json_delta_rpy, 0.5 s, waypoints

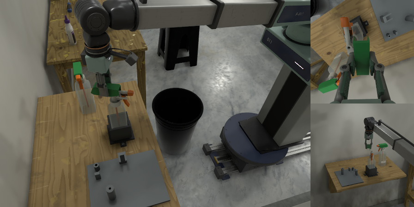R 951 175 1068, 0 0 -100, 42 91 0, 26. Camera 954 719 1543, -20 -67 -72, -96 28 1

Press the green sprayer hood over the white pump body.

{"arm": {"position": {"x": -18.0, "y": -17.0, "z": -4.9}, "rotation": {"roll": -0.1, "pitch": 0.0, "yaw": 0.0}, "grip": 0.01}}
